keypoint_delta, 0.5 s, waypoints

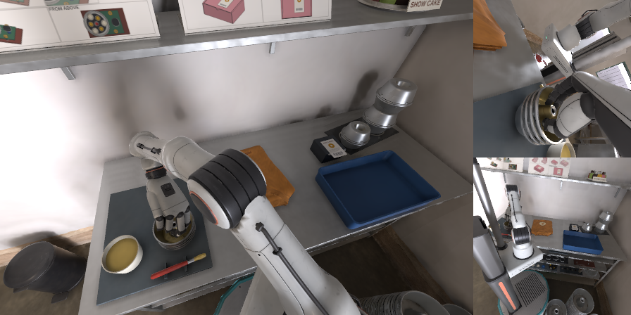R -218 680 254, -18 93 -33, 71 -11 -69, 28, tips 20 37 176, 34 88 178, 9 85 178, -14 57 91, -30 56 82. Base. Head 26 50. Camera 1645, 0 77 64, 100 0 0

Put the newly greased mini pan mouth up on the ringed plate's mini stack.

R503459502514497487485501515t504525493i497483494m500489496r500501492l500502493 B500500500
